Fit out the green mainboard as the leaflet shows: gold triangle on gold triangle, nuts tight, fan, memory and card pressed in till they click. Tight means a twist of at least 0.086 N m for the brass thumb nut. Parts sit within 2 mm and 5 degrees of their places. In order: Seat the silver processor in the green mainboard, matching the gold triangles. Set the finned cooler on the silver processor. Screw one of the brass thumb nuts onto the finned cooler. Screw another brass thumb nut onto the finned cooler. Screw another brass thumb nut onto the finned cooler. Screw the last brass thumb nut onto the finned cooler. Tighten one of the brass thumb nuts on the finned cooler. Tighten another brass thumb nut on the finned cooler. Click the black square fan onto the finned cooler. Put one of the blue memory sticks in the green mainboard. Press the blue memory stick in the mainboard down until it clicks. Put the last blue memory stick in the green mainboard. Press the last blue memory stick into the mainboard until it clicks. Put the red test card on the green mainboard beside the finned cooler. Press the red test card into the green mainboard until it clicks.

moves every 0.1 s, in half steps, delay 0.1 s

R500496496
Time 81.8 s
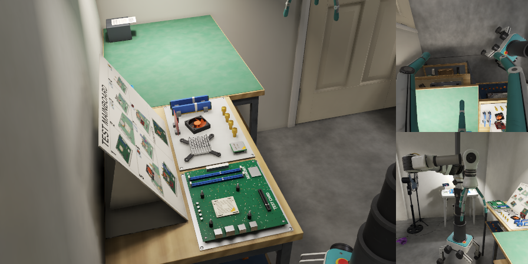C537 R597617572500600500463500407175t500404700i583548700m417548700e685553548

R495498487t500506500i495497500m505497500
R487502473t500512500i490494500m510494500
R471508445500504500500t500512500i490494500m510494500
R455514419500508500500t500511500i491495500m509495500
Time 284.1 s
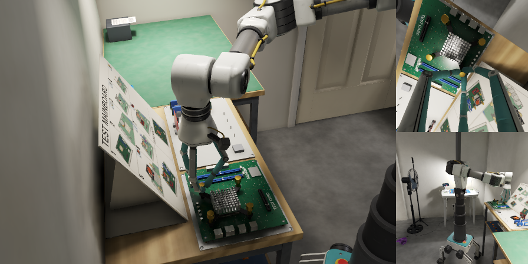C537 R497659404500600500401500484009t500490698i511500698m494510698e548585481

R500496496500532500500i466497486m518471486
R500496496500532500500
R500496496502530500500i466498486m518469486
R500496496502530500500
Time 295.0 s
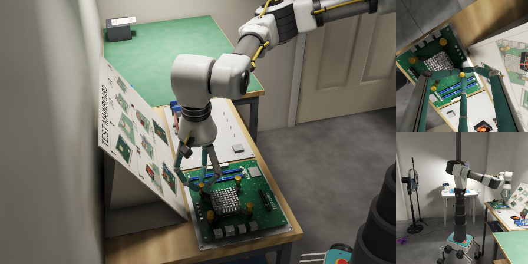C537 R497659404500600500430500571013t500488699i512502699m490511699e550590480

Rt500498500i501502500m498501500
Rt500498499i501502499
Ri500502499m499500500
hold
hold
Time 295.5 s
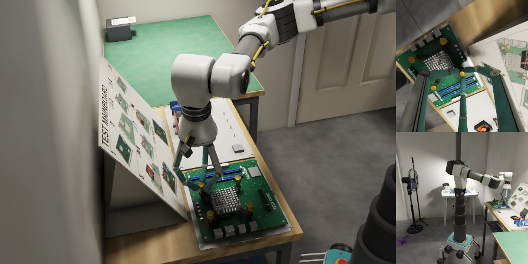C537 R497659404500600500430500571018t500485698i514505698m488511699e550590480

Ri499500500
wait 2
R502480498
R506464499500496500500
R524460502500480500500i499499500
R545470508500460500500t500500501i501501500m499500500
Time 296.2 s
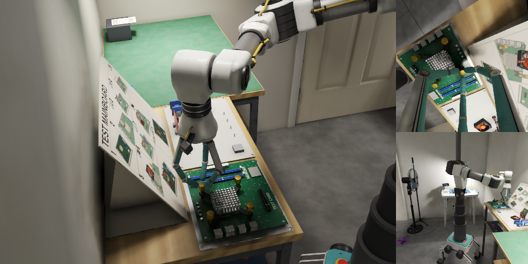C537 R498655405500600500429500570018t500485698i513505698m488511699e549589480

R555484511500428500500t500498501i502502501m498499500
R553492513500400500500t500498501i502503501m497499500e506482543
R547496509500380500500t500498501i501503501
R545498508500374500500
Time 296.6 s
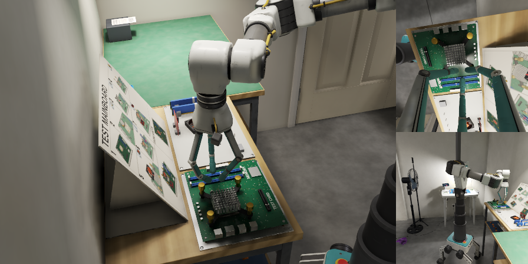C537 R506653407500600500406500535021t500483699i515507699m485510699e550588486

R546500506500372498500t500499500i501501500m499499500
R547504509500378498500i501501500
R549514509502406498500
R549524509500440500500
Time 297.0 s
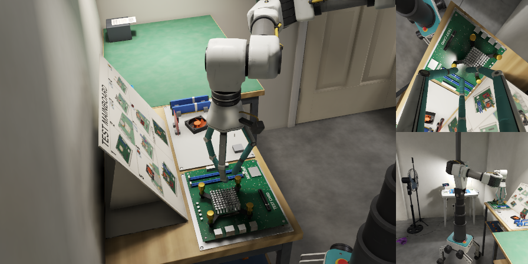C537 R515654408500600500409500458024t500482699i516509699m484509699e551585493

R538528506500472500500
R522526502
R508518499
R500510496t500502500i498499500m502499500
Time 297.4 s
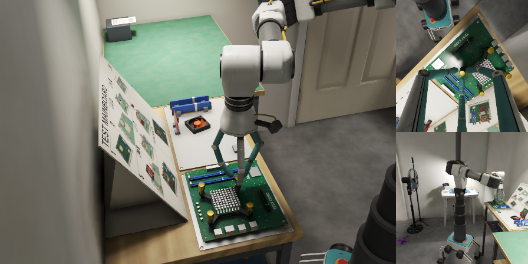C537 R519658409500600500415500447024t500482699i516509699m484509699e553587495

Rt500504500i496498500m504498500
Ri496498500
Rt500504500i496498500m504498500
Rt500504500i496498500m503498500
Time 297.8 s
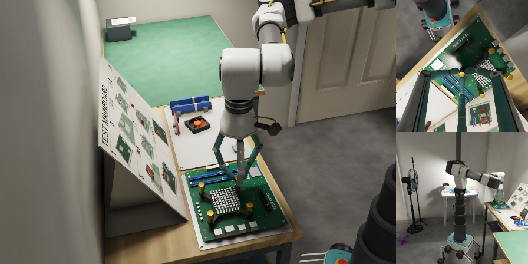C537 R519659409500600500415500448014t500486699i512507699m488507699e553587495

Rt500503499i495497498m504498498
Rt500511495i484491493m516491493
Rt500520491i474485487m526485487
Rt500522491i471483485m529484486
Rm528484486
Ri473483486
Rm528485486
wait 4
R500496498
Ri473482486
hold
hold
R500496498500536500500e500500500
